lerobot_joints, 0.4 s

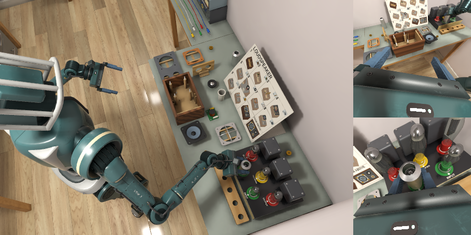R joints -12 43 12 92 -2 -56 -117, 410 -632 128, 46 -66 -59, -82 -58 1, 45. L joints 7 34 -18 139 -126 65 -23, 382 73 305, 48 -74 -47, -88 -43 -21, 110. Torso joints 480. Base. Camera 8 -662 1351, 32 32 -89, 58 -81 -9
{"right_j1.pos": -12.4, "right_j2.pos": 43.1, "right_j3.pos": 12.5, "right_j4.pos": 92.3, "right_j5.pos": -2.0, "right_j6.pos": -55.6, "right_j7.pos": -117.1, "right_grip.pos": 41, "left_j1.pos": 7.1, "left_j2.pos": 33.8, "left_j3.pos": -17.8, "left_j4.pos": 138.7, "left_j5.pos": -125.7, "left_j6.pos": 65.0, "left_j7.pos": -23.4, "left_grip.pos": 100, "t1.pos": 480.2, "forward.pos": 0.0, "left.pos": 0.0, "turn_left.pos": 0.0}

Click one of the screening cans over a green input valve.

{"right_j1.pos": -12.2, "right_j2.pos": 43.5, "right_j3.pos": 11.9, "right_j4.pos": 91.9, "right_j5.pos": -0.1, "right_j6.pos": -56.0, "right_j7.pos": -117.6, "right_grip.pos": 21, "left_j1.pos": 7.7, "left_j2.pos": 33.6, "left_j3.pos": -18.1, "left_j4.pos": 138.6, "left_j5.pos": -125.7, "left_j6.pos": 65.5, "left_j7.pos": -23.0, "left_grip.pos": 100, "t1.pos": 479.0, "forward.pos": 0.0, "left.pos": 0.0, "turn_left.pos": 0.0}
